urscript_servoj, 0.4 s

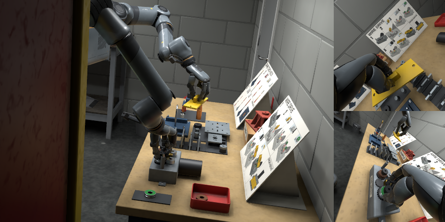R joints 101 60 -138 95 -159 -28 -117, 500 -195 937, 4 11 -99, 28 95 12, 21, tips 17 27 124, 25 66 125, 6 64 125, -13 40 66. L joints 49 84 -72 136 33 -59 81, 507 192 1045, 0 -1 -100, -100 5 0, 7, tips 17 -34 123, 24 -57 125, 6 -57 124, -14 -43 56. Torso joints 774. Base. Camera 928 -1528 1534, -29 91 -30, 94 33 10
servoj([1.7625, 1.0534, -2.4128, 1.6533, -2.7785, -0.4848, -2.0485]) # right
rq_move(199) # right
set_thumb([0.017, 0.027, 0.124]) # right
set_index([0.025, 0.066, 0.125]) # right
set_middle([0.006, 0.064, 0.125]) # right
set_ring([-0.013, 0.040, 0.066]) # right
servoj([0.8621, 1.4606, -1.2579, 2.3752, 0.5753, -1.0363, 1.4053]) # left
rq_move(236) # left
set_thumb([0.017, -0.034, 0.123]) # left
set_index([0.024, -0.057, 0.125]) # left
set_middle([0.006, -0.057, 0.124]) # left
set_ring([-0.014, -0.043, 0.056]) # left
set_torso([0.774])
set_base([0.000, 0.000, 0.0000])

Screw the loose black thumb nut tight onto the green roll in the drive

servoj([1.7111, 1.1972, -2.3244, 1.8077, -2.5889, -0.1430, -2.0523]) # right
rq_move(248) # right
set_thumb([0.018, 0.044, 0.118]) # right
set_index([0.024, 0.054, 0.122]) # right
set_middle([0.006, 0.054, 0.121]) # right
set_ring([-0.013, 0.040, 0.062]) # right
servoj([0.8633, 1.4595, -1.2576, 2.3759, 0.5762, -1.0387, 1.4053]) # left
rq_move(255) # left
set_thumb([0.024, -0.072, 0.103]) # left
set_index([0.022, -0.032, 0.111]) # left
set_middle([0.006, -0.038, 0.113]) # left
set_ring([-0.013, -0.043, 0.056]) # left
set_base([0.000, 0.000, -0.0004])
